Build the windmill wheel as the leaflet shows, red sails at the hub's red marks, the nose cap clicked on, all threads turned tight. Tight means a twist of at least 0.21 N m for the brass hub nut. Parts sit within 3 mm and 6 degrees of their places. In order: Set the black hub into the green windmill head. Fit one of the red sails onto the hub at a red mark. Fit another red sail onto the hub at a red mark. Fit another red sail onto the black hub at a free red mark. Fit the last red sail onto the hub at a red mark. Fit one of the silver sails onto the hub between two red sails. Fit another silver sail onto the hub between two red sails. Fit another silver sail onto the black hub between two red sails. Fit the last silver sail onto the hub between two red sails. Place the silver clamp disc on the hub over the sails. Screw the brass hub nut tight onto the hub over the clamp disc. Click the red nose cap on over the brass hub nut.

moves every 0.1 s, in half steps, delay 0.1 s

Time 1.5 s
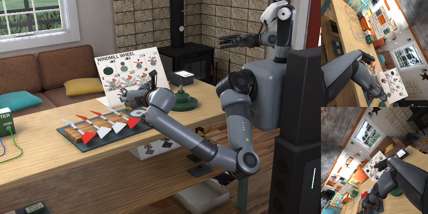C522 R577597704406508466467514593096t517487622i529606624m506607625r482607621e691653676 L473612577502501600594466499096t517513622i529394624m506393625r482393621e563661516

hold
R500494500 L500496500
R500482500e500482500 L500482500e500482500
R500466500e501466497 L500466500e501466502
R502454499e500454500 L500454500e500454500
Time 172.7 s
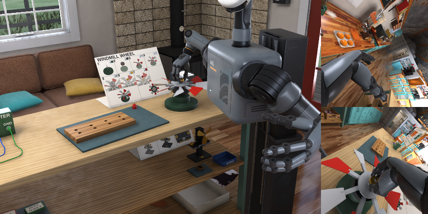C522 R521653729500600499415499448022t517528623i525566624m506568623r487541562e588623676 L556590429402501521519466592096t517513622i529394624m506393625r482393621e633639505

R497500499502604499500t502524491m500489496r500500497e545544429
R497500499500606500500t503527490i499486496m500487496
R498502501500606500500t502525491i499487496r500501498
R498502501500604500500t502524492m500488496e510536444
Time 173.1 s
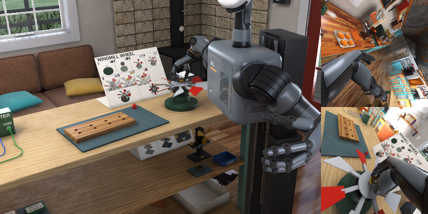C522 R520653729500600499403500523021t517529623i525566624m506568624r487541558e597631662 L556590428402501521519466592096t517513622i529394624m506393625r482393621e633639505

R498502501500604500500t502522493i499489497m500490497r500501499
R498502501500606500500t502519494i499491498r500501499
R498502501500606500500t503517495i499492498m500491497
R499502503499606498500t503516496i499493498m500492497
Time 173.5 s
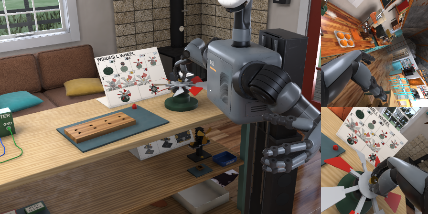C522 R520653729499600499447500585022t516529623i525566624m506568624r486542557e596639653 L556590429402501521519466592096t517513622i529394624m506393625r482393621e633639505

R499502503499604498500t502514496
R500502500499592498500m500493498
R500502500499562498500t502514496i500494498
R502502499498536497500t502515496i499493498
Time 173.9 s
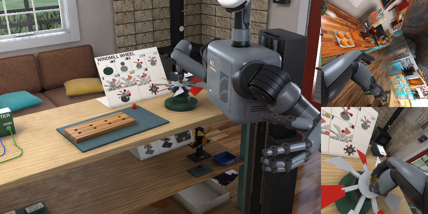C522 R519653729498600500515500599022t516528623i525566624m506568624r486543557e583646656 L556590429402501521519466592096t517513622i529394624m506393625r482393621e633639505

R502500499498526497500
R502500499499524498500t502517495i499491498m500491497
R502502499499524498500
R502500499499524498500
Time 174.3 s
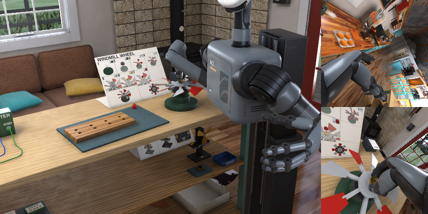C522 R519653729499600500534500594022t517529623i525566624m506568624r486543557e577648658 L556590429402501521519466592096t517513622i529394624m506393625r482393621e633639505

R501498502500524500500t501516495e463512503
R502498503501524502500e403546469
R503500501500518500500t501515496i499492498m500492498e389552457
R503502496498508497500t502516496i500494498m500494498
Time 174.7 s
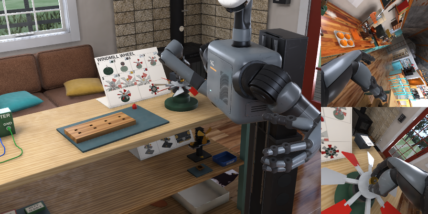C522 R519653729498600500550500586022t516528623i525565624m506567624r486543557e565653656 L556590429402501521519466592096t517513622i529394624m506393625r482393621e633639505

hold
Rt502514496
Rt501513497i500494499
Rt500506498i500497499m500497499
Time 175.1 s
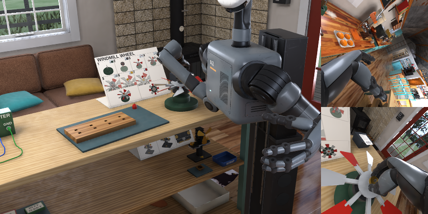C522 R519653729500600500552500586022t517528623i525566624m506568624r486543557e557656654 L556590429402501521519467592096t517513622i529394624m506393625r482393621e633639505

Rt499500500i500499500m500501500
R502500499498500501500t500499500i500501500
Rt500498500i500501500m500502500
Ri500501500
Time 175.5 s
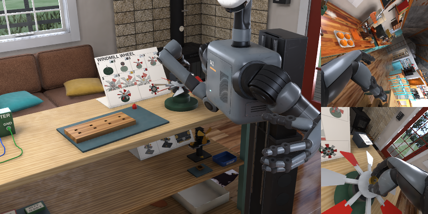C522 R519653729499600500552501585025t517527623i525568625m506569624r486543557e557656654 L556590429402501521519466592096t517513622i529394623m506393625r482393621e633639505

Rt499500500m500501500
R500500500500472500500t500495500i500505500m500504500r500499502
R500502500500430500500i501506500m500503500r500499505
R504500500500404500500t500495500r500499505
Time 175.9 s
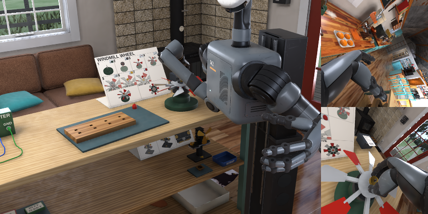C522 R519653729500600499538501592031t517524623i526571625m506572624r487542558e559656653 L556590429402501521519466592096t517513622i529394623m506393625r482393621e633639505

R504498500501396502500i500502500r500499506
R502498499501394502500r500499505
R500498500501394502500i500499500r500499504
R500498500501394502500
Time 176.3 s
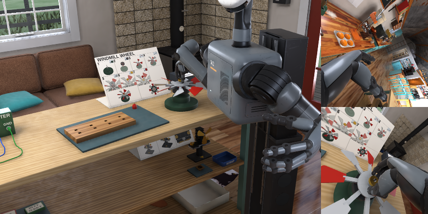C522 R520653729501600499463501593037t517520623i526574625m506573624r487541565e575654649 L556590428402501521519466592096t517513622i529394624m506393625r482393621e633639505

R503498501501394502500r500500501
R503500501499394503500r500500501
R503498501499394503500
R501498502499394503500e505454562
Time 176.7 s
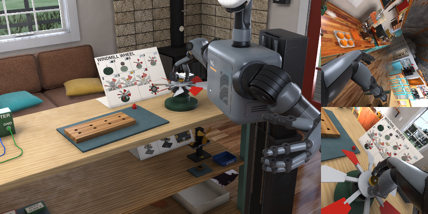C522 R520653729501600499408501539037t517520623i526573625m506573624r487540566e586646654 L556590429402501521519466592096t517513622i529394624m506393625r482393621e633639505

R501498502499394503500i500499500
R498498501499394503500t500501500m500499500e494434575
R498498501500394500500t500508499i500496499m500496499r500500499e497414577
R501498502500422500500t500502500i500498500m500497500r500500501e496426559
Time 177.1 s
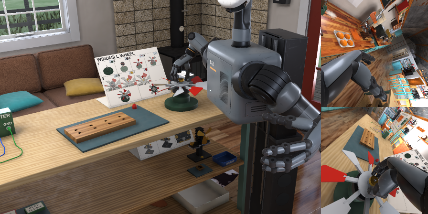C522 R520653729499600500408499462036t517521623i526572625m506573624r487540567e586634668 L556590429402501521519467592096t517513622i529394624m506393625r482393621e633639505

R501498502498466501500t500506499i500496499m500497499r500500499
Rt501512498i499493499m500494499r500500497
R501498497t501516496i499491498m500493498r500500497
Rt502520494i499489497m500491497r500500497
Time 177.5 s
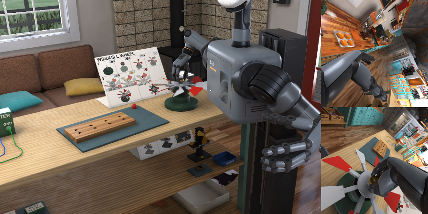C522 R520653730499600499420499440024t517527623i526569624m506568624r487540565e585625676 L556590429402501521519466592096t517513622i529394623m506393625r482393621e633639505

Rt504528489i499485495m500488495r500500497
R499500498500528500500t504527490i499485496
R499500498500570500500t504528489i499483495m500486495r500500497
R500498496500596500500m500487496r500500497
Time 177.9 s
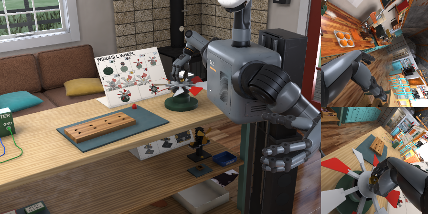C522 R520653730499600499412499453022t516529622i525568624m506566623r487540561e586626674 L556590429402501521519467592096t517513622i529394624m506393625r482393621e633639505

R499500498500604500500t504527490i499484496m500488496
R499500498500606500500t505525491i499485496r500501497
R499500498500606500500t505523492i499486496m500490496
R497502499500604500500t504521494i499487497m500491497e502540446
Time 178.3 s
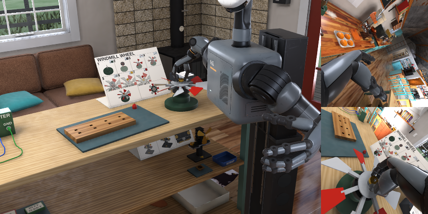C522 R520653729500600499404500528022t516529622i525568624m506566624r487541558e595634660 L556590429402501521519466592096t517513622i529394624m506393625r482393621e633639505

R497502499500604500500t504519494i499489497m500492497r500501499
R497502499500604500500t503518495m500493498r500502499
R497502499501606497500t503516495i499490497m500494498
R497502499501606497500t503515496
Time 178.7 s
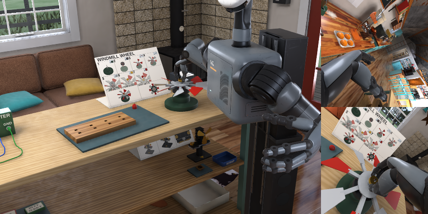C522 R520653729499600499452500588022t516528623i525568624m506566624r486543556e593642652 L556590429402501521519466592096t517513622i529394624m506393625r482393621e633639505

R498502501499604498500
R498500501499582498500t503517495
R498500501501548497500t503519494i499489497m500493497
R498500501501526497500
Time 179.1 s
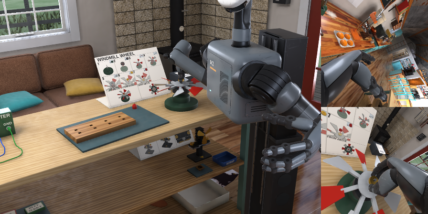C522 R520653729499600500516500599023t516528623i525568624m506566624r486543556e580649655 L556590429402501521519466592096t517513622i529394624m506393625r482393621e633639505

R500500500499518498500
R500500500499518498500t504520494
R500500500499518498500m500492498
R500500500500518500500
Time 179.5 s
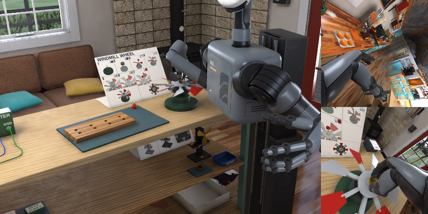C522 R520653729500600500531500595022t516528623i525568624m506566623r486543556e575650656 L556590429402501521519466592096t517513622i529394623m506393625r482393621e633639505

R500500500500518500500
R500500500500516500500
R498500501500516500500
R498492508504518503500t503519494m500493497e425532480
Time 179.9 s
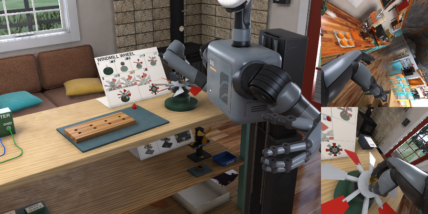C522 R520653729499600500541500591022t517528623i525568624m506566624r486543556e571651658 L556590429402501521519466592096t517513622i529394624m506393625r482393621e633639505

R499496507501518502500t503516496i499491498m500494498e353558442
R500502500499512498500t502508498i500498499m500498499e372540448
Rt501502499i500502500m500501500
R500502500t501500500i500502500m500502500
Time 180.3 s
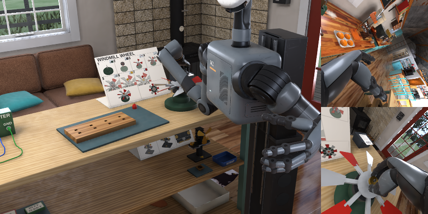C522 R519653729499600500552500586024t516527623i525567624m506566624r486543556e550658650 L555590428402501521519466592096t517513622i529394624m506393625r482393621e633639505

R502502499500498500500t501501500i500501500m500501500
R500502500500466500500t501501500i500501500
R500502500499422498500t500499499i500503500m500503500
R502500499500400500500t500495500i501505500m500506500r500499503
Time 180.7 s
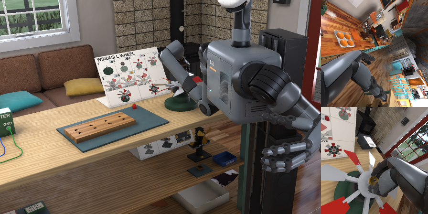C522 R519653729499600500543500590026t517525623i526569624m506568624r486543556e551659648 L556590429402501521519466592096t517513622i529394624m506393625r482393621e633639505

R504498500501396502500t500494500m500506500r500499505
R504498500501394502500i500502501m500504501r500499505
R502498499500394500500t500498500r500499505
R500498500500396500500m500499500r500499505
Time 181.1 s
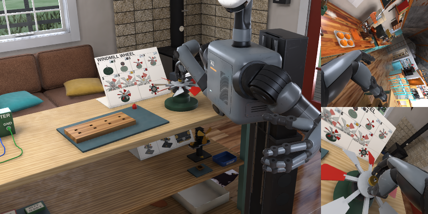C522 R520654729500600499459501591038t517520623i526574625m506574624r487542561e566658645 L556590429402501521519466592096t517513622i529394624m506393625r482393621e633639505

R501498502501396502500m500499500r500499504
R503498501499394503500r500499503
R503498501499394503500
R501498502499394503500e529440569
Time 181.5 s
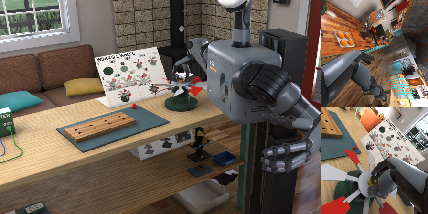C522 R520653729500600499406501535037t517520623i526573625m506574625r487541566e577651653 L556590429402501521519466592096t517513622i529394624m506393625r482393621e633639505

R499498503499394503500i500497500m500498500e543416577
R501498502498394501500t500501500i500497499m500499499e541398582
R503498501498398501500t501509499i499494499m500496499r500500499e521394580
R501498502498430501500t500503501i500499500m500498500r500500501
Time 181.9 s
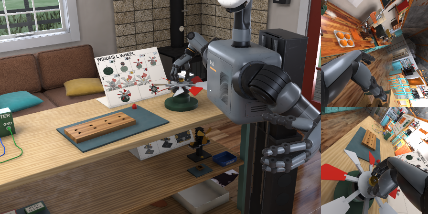C522 R521653729500600500409500458035t517520623i526571625m506572624r487540566e585634669 L556590429402501521519466592096t517513622i529394624m506393625r482393621e633639505

Rt500504500i500497500m500498500r500500499
R499500498500496500500t500498501i500501500m500500501r500500501
Rt500501500i500498500m500499500
Rt500504500i500496500m500496500
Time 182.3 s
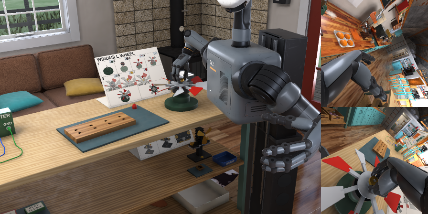C522 R520653729499600499420499440029t517524623i526569625m506570624r487540566e585626676 L556590429402501521519466592096t517513622i529394624m506393625r482393621e633639505

Rm500495500
Rt500508498i500496499m500496499r500500499
Rt502519494i499491497m500492496r500500497
Rt502526491i499488496m500489495
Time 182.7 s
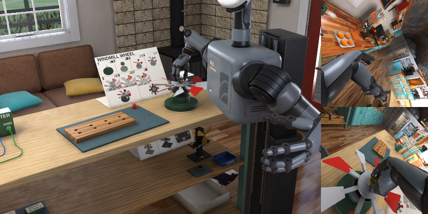C522 R520653729499600499420499440024t517527623i525566625m506568625r487540566e585626676 L556590429402501521519466592096t517513622i529394624m506393625r482393621e633639505

R501500502500502500500t502523493i499489497m500490496r500500497
R498500501500536500500i499488497m500488496r500500497
R498500501500578500500t502521493m500489496r500500497
R498500501500600500500t502519494i499490497m500490497r500500497
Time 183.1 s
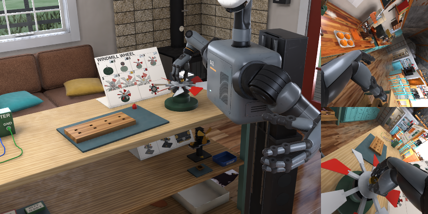C522 R520653729500600499410499456022t517529623i525566624m506568624r487540562e586627674 L556590429402501521519466592096t517513622i529394624m506393625r482393621e633639505

R498502501500604500500t502517495i499491497m500491497r500500497
R498502501500606500500t501516495
R498502501500606500500t501515496i499492498m500492498r500501497
R498502501500604500500
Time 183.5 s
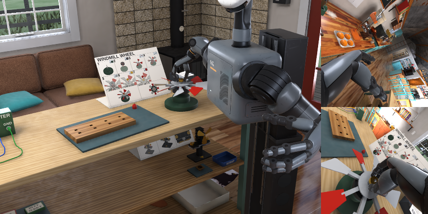C522 R520653729500600499405500532022t517528623i525566624m506568624r487540559e594635660 L556590428402501521519466592096t517513622i529394624m506393625r482393621e633639505

R499502503500604500500e481542462
R499502503500606500500t501514496i499493498r500501499
R501502502500606500500m500493497
R501502502501604497500t501513496r500501499
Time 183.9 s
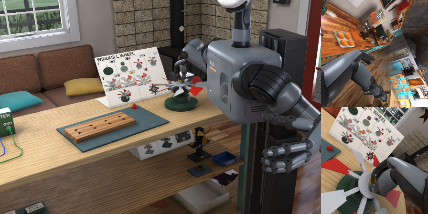C522 R520653729499600499447500585022t517528623i525566624m506568624r487542557e591644651 L556590428402501521519466592096t517513622i529394623m506393625r482393621e633639505

R501502502499602498500
R501500502499578498500t501515496i499492498m500492498
R502500499501546497500t502517495m500491497
R502500499501528497500i499491497
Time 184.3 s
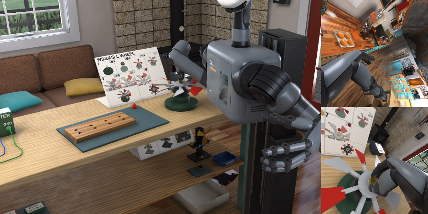C522 R519653729499600500519501598022t517528623i525566624m506568624r486543556e578650655 L556590429402501521519466592096t517513622i529394624m506393625r482393621e633639505

R503500501500524500500
R503500501498522501500
R502500499499522498500
R502500499499522498500t501518495m500491497
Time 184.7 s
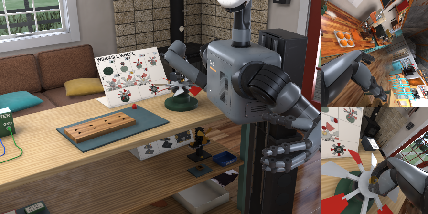C522 R519653729499600500536500593022t517528623i525566624m506568624r486543556e572651656 L556590429402501521519466592096t517513622i529394624m506393625r482393621e633639505

R502496503501522502500i499490498e454516496
R504496503501522502500m500490497e391544460
R503500498500516500500i499492498m500491497e392540455
Rt502518495i500494498m500493498
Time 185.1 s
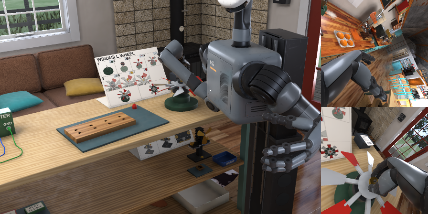C522 R519653729498600500551501586022t517528623i525565625m506567624r486543556e559656654 L556590429402501521519466592096t517513622i529394623m506393625r482393621e633639505

Rt501514496m500494498
Rt501512497i500494499
R503502498499500498500t500510497i500495498m500495498
Rt500504499i500498499m500498499
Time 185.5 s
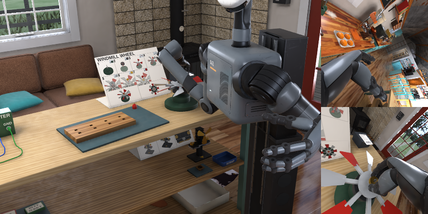C522 R519653729499600500552500585023t517528623i525566625m506567624r486543556e553658651 L556590429402501521519467592096t517513622i529394624m506393625r482393621e633639505

Rt500499500i500500499m500500501
Ri500501500m500501500
R503500501500496500500t500499500
R503500501500464500500t500499500i500501500m500501499
R500500500500422500500t499497500i500503500m500504500
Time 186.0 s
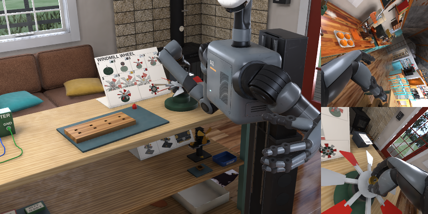C522 R519653729500600500552500585026t518526624i525568624m506569625r486543556e553658651 L556590429402501521519466592096t517513622i529394624m506393625r482393621e633639505

R502500499500400500500t499494500i500505500m500505500r500499504
R503498498501394502500t499493500r500498506
R502498499501392502500t500496500r500497507
R500498500501392502500t500499500r500499506
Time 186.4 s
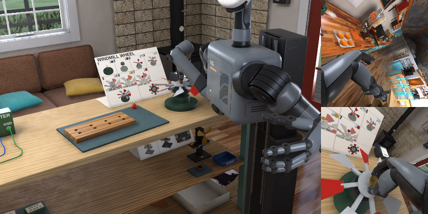C522 R520654729500600499488501599036t517521624i526572624m506573624r487541559e567657647 L556590429402501521519466592096t517513622i529394624m506393625r482393621e633639505

R500498500501394502500t500501500r500500504
R501498502501394502500r500501503
R501498502499392503500
R501498502499394503500r500500501
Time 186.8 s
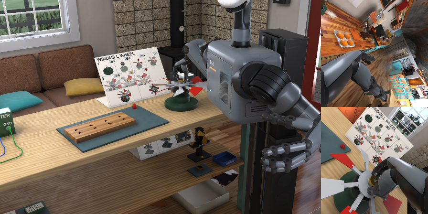C522 R520654729501600499421501562037t517520624i526573624m506574624r487540566e580651651 L556590429402501521519466592096t517513622i529394624m506393625r482393621e633639505

R501496502499394503500
R500496500499392503500t500502500i500499500m500499500e514432575
R498498501499392503500t500503500i500500501e519412579
R500498500499396503500t501511498i500496499m500496499r500500498e511404577
